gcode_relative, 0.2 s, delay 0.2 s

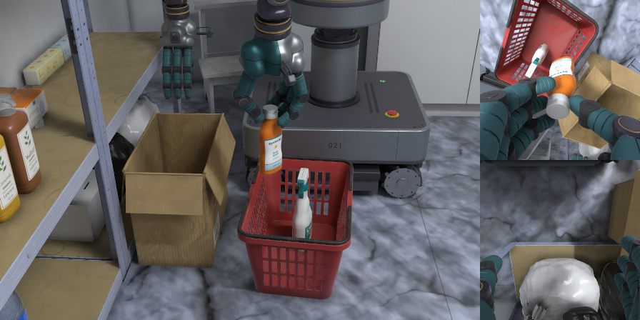R 550 46 365, 0 0 -100, 0 100 0, 202, tips 0 -119 232, 37 116 235, 0 116 235, -37 116 235. L 193 656 527, 6 -24 -97, 91 42 -5, 33, tips 0 29 231, 37 -20 233, 0 -32 236, -37 -21 233. Camera 106 1932 1135, 11 -86 -50, -99 -11 -4

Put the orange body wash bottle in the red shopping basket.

T1 G91 G1 X0.0 Y0.1 Z0.0
T2 G91 G1 X-21.9 Y7.1 Z-41.5 A0.0 B-0.2 C-2.9 S18.1
